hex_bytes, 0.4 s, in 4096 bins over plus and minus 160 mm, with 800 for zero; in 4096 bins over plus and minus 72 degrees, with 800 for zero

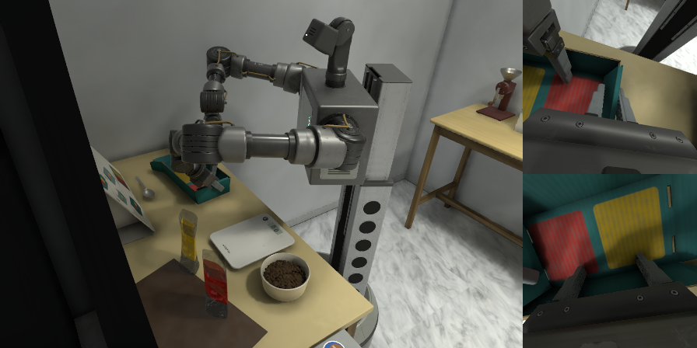R -202 791 1236, -18 97 -14, -61 0 80, 90. L -136 770 1118, 48 78 40, 62 2 -78, 20. Base. Camera 808, 1 54 84, 100 -3 0

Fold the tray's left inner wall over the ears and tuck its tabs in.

8008008008008008002E9800800800800800800EDF800800800
